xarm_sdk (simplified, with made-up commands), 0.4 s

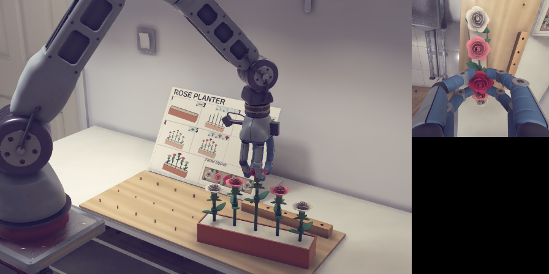R 651 -332 229, 2 -2 -100, 99 17 2, 15, tips 20 -15 145, 18 16 145, -18 18 145, -18 -18 145. Base. Camera -416 -927 802, 76 53 -37, 57 -82 0
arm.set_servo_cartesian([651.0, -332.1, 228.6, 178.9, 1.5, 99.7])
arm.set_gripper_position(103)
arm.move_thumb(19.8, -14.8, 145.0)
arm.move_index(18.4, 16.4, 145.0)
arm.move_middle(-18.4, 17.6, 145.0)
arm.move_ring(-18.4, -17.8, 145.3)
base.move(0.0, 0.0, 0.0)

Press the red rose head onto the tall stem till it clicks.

arm.set_servo_cartesian([650.9, -332.0, 222.4, 178.9, 1.5, 99.7])
arm.set_gripper_position(0)
arm.move_thumb(17.6, 0.9, 137.2)
arm.move_index(22.4, -10.6, 132.0)
arm.move_middle(-14.4, -9.3, 131.0)
arm.move_ring(-14.4, 11.2, 130.3)
base.move(0.0, -0.1, 0.0)
